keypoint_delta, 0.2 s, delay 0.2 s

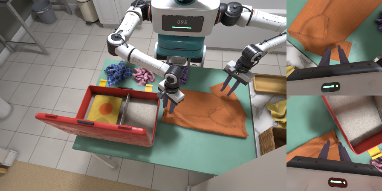R 51 874 425, -7 99 -12, -64 5 77, 36. L 372 875 515, -16 98 -14, -64 0 77, 30. Base. Camera 932, -8 86 50, 100 9 0

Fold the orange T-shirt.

R498498494488502504516502521 L511499516505500523480500507 B500500500
